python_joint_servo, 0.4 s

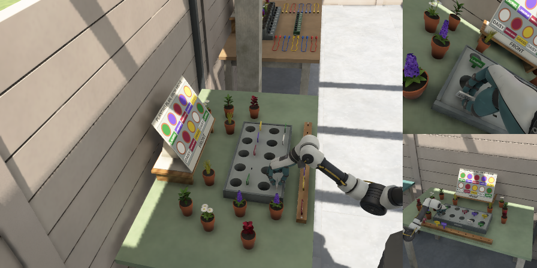R joints 33 20 94 31 -85 0, 587 -302 36, 3 15 -99, 99 13 5, 11, tips 15 34 124, 24 59 125, 6 60 125, -10 42 57, -22 41 52. Torso joints 342. Base. Camera 321 772 1161, 39 -69 -61, -90 -43 -9
arm.servo_j([0.570, 0.348, 1.648, 0.544, -1.483, 0.000])
arm.gripper.move(0.011)
arm.move_thumb(0.015, 0.034, 0.124)
arm.move_index(0.024, 0.059, 0.125)
arm.move_middle(0.006, 0.060, 0.125)
arm.move_ring(-0.010, 0.042, 0.057)
arm.move_little(-0.022, 0.041, 0.052)
torso.move(0.342)
base.move(0.000, 0.000, 0.000)

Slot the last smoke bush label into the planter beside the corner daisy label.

arm.servo_j([0.542, 0.337, 1.812, 0.507, -1.580, 0.049])
arm.gripper.move(0.017)
arm.move_thumb(0.015, 0.031, 0.124)
arm.move_index(0.023, 0.063, 0.125)
arm.move_middle(0.006, 0.063, 0.125)
arm.move_ring(-0.010, 0.041, 0.064)
arm.move_little(-0.022, 0.039, 0.057)
